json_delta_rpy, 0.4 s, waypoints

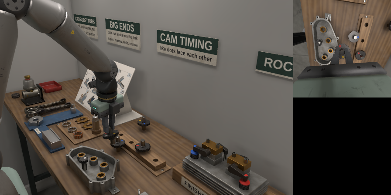R 448 93 145, 3 9 -100, 98 19 5, 16. Camera 53 -646 597, 56 74 -38, 79 -61 -1

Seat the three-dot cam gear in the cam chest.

{"arm": {"position": {"x": -64.0, "y": 9.4, "z": -24.2}, "rotation": {"roll": 12.3, "pitch": 5.1, "yaw": -2.8}, "grip": 0.00}}
